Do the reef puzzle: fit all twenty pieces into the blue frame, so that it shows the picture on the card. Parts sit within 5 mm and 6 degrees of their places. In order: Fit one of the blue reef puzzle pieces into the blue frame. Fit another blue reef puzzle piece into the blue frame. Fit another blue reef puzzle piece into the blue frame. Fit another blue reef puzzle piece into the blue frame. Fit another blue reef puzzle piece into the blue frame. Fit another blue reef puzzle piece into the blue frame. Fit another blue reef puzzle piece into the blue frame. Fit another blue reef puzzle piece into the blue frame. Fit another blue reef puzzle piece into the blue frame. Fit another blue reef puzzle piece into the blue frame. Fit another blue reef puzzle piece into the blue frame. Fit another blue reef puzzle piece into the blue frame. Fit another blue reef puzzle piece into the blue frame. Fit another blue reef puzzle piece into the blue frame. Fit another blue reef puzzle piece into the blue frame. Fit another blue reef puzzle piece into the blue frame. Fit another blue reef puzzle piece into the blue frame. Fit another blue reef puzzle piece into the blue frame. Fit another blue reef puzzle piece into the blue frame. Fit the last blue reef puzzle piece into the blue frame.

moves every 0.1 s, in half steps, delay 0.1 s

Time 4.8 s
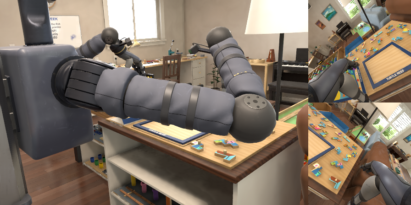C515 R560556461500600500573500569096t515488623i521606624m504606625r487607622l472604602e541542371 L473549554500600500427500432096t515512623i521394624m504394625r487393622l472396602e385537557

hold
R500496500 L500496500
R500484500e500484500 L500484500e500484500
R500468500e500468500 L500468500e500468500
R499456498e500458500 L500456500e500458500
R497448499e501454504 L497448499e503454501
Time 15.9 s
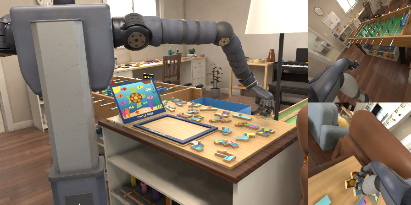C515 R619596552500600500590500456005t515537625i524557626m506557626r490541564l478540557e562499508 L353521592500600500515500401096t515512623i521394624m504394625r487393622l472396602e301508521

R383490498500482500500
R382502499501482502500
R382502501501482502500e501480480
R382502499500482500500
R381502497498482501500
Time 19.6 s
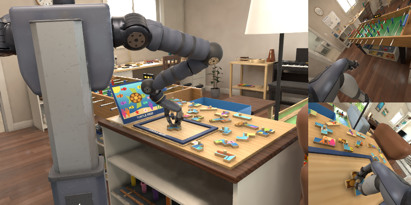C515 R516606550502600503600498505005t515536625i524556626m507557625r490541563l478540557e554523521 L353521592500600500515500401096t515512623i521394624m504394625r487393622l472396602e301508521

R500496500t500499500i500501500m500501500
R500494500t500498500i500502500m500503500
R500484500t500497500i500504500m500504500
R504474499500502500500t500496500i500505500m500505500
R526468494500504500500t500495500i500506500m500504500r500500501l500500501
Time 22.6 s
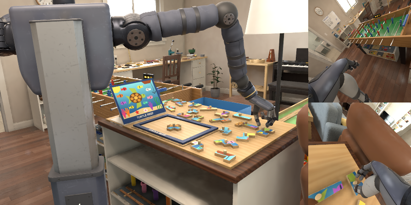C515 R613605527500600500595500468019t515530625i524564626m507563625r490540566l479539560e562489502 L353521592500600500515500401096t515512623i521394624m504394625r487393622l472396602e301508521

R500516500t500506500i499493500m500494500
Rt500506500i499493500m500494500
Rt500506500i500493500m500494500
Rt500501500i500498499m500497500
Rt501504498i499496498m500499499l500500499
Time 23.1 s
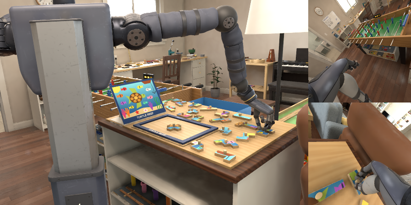C515 R613607527500600500595500468005t515536625i524556627m507556626r490540566l479539560e563491503 L353521592500600500515500401096t515512623i521394624m504394625r487393622l472396602e301508521

R498496501r500501498l500500498
R500470500t501505498
R494442502500502500500l500500498
R465436509500514500500
R429448517500528500500
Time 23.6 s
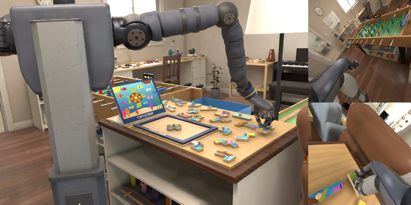C515 R612600527500600500594500466005t515536625i524555626m507556626r490541564l479540557e562483499 L353521592500600500515500401096t515512623i521394624m504394625r487393622l472396602e301508521

R406470524500538500500
R400490529500542500500e503516501
R396502530498542501500e505530507
R395504528499542503500
R395502528501542502500
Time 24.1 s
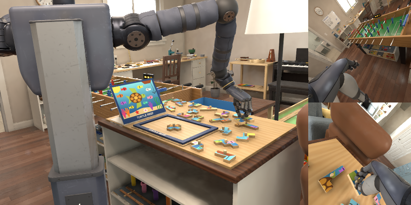C515 R589594533501600500578499438005t515536625i524555626m507556626r490541564l479540557e562484499 L353521592500600500515500401096t515512623i521394624m504394625r487393622l472396602e301508521

R394500526500542500500
R395500528500542500500
R395502528500542500500
R395502528501542502500
R397502527501542502500
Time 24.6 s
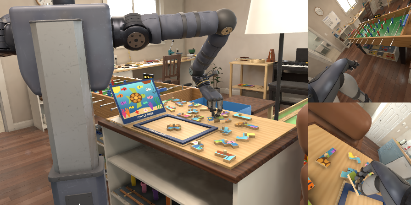C515 R557594542501600500545500411005t515536625i524555626m507556626r490541564l479540557e562498507 L353521592500600500515500401096t515512623i521394624m504394625r487393622l472396602e301508521

R397502527499542503500
R397500527498542501500
R397500527500542500500
R397500527500542500500
R397500527501542502500
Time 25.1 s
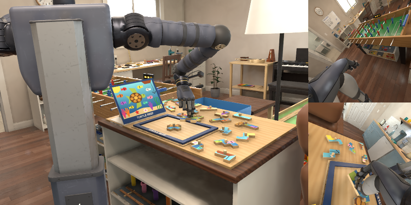C515 R532594549501600500511500401005t515536625i524555626m507556626r490541564l479540557e560508515 L353521592500600500515500401096t515512623i521394624m504394625r487393622l472396602e301508521

R399502527501540502500e479538538
R404506525500538500500e478536537
R418512521500534500500e478532532
R448526514500522500500
R479536506501510502500
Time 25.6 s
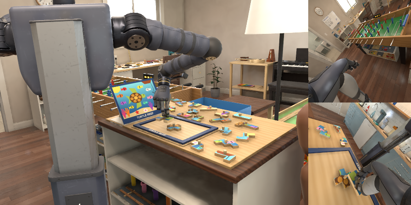C515 R506596556501600499475500403005t515536625i524555626m507556626r490541564l479540557e554519525 L353521592500600500515500401096t515512623i521394624m504394625r487393622l472396602e301508521

R496526500
hold
hold
hold
R498500501
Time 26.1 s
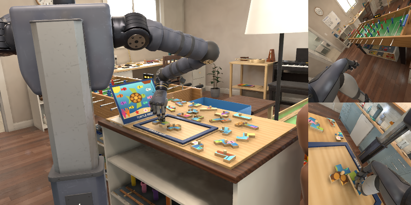C515 R503601556500600500471500404005t515536625i524555626m507556626r490541564l479540557e552522527 L353521592500600500515500401096t515512623i521394624m504394625r487393622l472396602e301508521

R501504502496504501500m499498499r500500499
R501508502493508503500
R501510502
R500510500
R501510497498500501500
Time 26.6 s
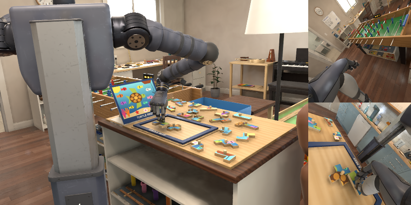C515 R503602557498600496467496406004t515536625i524555626m506555625r491541563l479540557e552524527 L353521592500600500515500401096t515512623i521394624m504394625r487393622l472396602e301508521

R499510498
R500510500500498500500
R502512499
R502510499500498500500
R502508499500498500500
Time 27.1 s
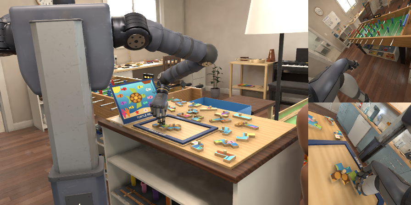C515 R503605556498600496468495405004t515536625i524555626m506555625r491541563l479540557e551525528 L353521592500600500515500401096t515512623i521394624m504394625r487393622l472396602e301508521

R502504499
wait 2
Rt501502500i500498500m500499500
R500498500t500501500i501500500m500499500
R500496500t500499500i500502500m500502500
R500494500t500497500i500503500m500503500
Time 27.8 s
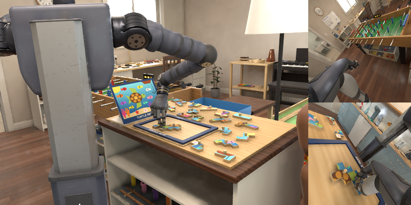C515 R503606556498600496469495405005t515536625i525556626m506555626r491541563l479540557e551525528 L353521592500600500515500401096t515512623i521394624m504394625r487393622l472396602e301508521

R500484500t500496500i500504500m500505500
R503474497t500494500i499508500m500506500r500500501l500500501
R521468481500496500500t500497500i499506500m500505500r500500502l500500502
R539470463500490500500i499503499
R561480442502484499500r500500502
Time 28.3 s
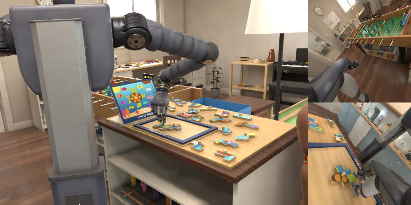C515 R506600554498600496471496404018t514530625i524564626m506563626r491541564l479539558e555519524 L353521592500600500515500401096t515512623i521394624m504394625r487393622l472396602e301508521

R577494427502482499500
R583500422502480499500l500500501
R583500422502480499500
R583498422500480500500
R583498422500480500500
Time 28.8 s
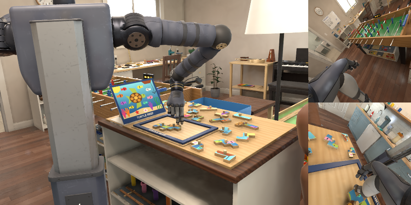C515 R525599536499600498486498401018t514530625i524563625m506563626r491541566l478539559e561505512 L353521592500600500515500401096t515512623i521394624m504394625r487393622l472396602e301508521

R582500423502482499500
R582500423502482499500
R584500424502480499500
R584500424500480500500e495446472
R579500426500482500500e494456474
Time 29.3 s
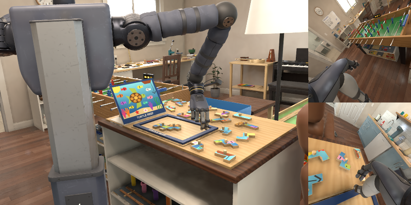C515 R550599513500600499507499400018t514530625i524563625m506563626r491541566l478540560e562483500 L353521592500600500515500401096t515512623i521394624m504394625r487393622l472396602e301508521

R573504433502484499500
R555518448501486497500
R534528467499490498500
R516522485
hold
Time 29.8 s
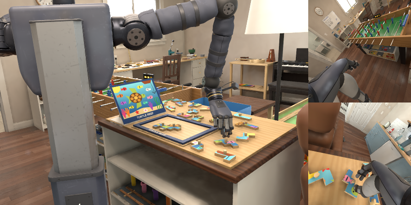C515 R565603499500600500519500402018t514530625i524563625m506563626r491541566l478540560e561481499 L353521592500600500515500401096t515512623i521394624m504394625r487393622l472396602e301508521

hold
hold
hold
hold
R499514503
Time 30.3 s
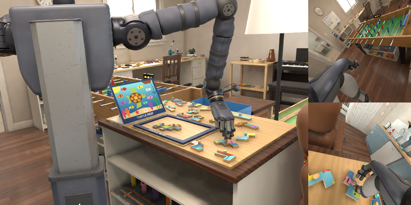C515 R565603499500600500519500402018t514530625i524563625m506563626r491541566l478540560e561481499 L353521592500600500515500401096t515512623i521394624m504394625r487393622l472396602e301508521

R498524505t501506500i500496500m501495500
R499524503t501507500i500495500
R500516500t500507500i500495500m500494500
Rt500506500i500495500m500494500
Rt500503500i500495500m500494500
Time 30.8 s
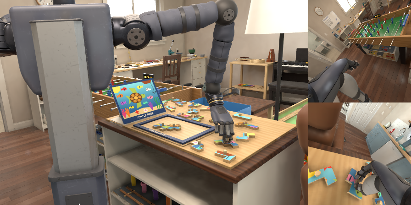C515 R565608499500600500519500402007t515536625i524558626m506558626r491541566l478540560e562485501 L353521592500600500515500401096t515512623i521394624m504394625r487393622l472396602e301508521

R500500500t500501499i500494500m500499499
Rt500507498i500499499m499498498r499500499l500500499
Rr499500498
Rl501500498
R500484500r500500498
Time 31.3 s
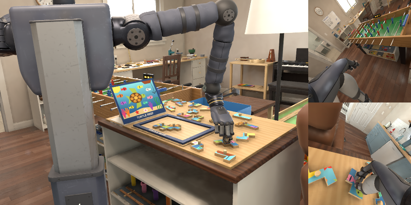C515 R565608499500600500519500402004t515538625i524558626m506556626r490541565l478540559e562485501 L353521592500600500515500401096t515512623i521394624m504394625r487393622l472396602e301508521

R499456498
R487438511500510500500
R466442533500524500500t500504499i499497499l500500499
R449460552500538500500
R439482565500546500500
